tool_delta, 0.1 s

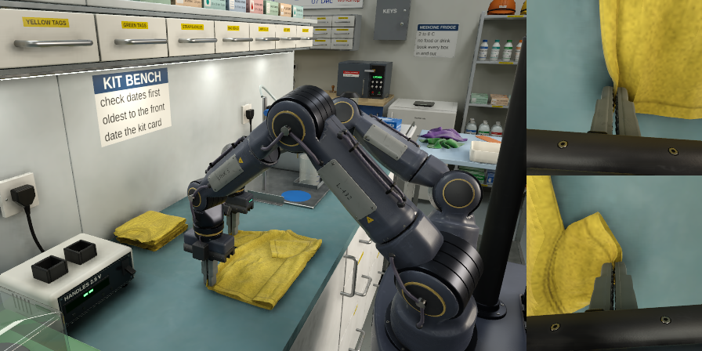R -86 543 1053, -2 100 1, -90 -2 43, 2. L -124 550 813, -2 100 1, 90 2 -44, 3. Base. Camera 567, 0 33 94, 100 -1 0

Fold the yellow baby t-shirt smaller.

R500496488497500500498 L500501495503500500502
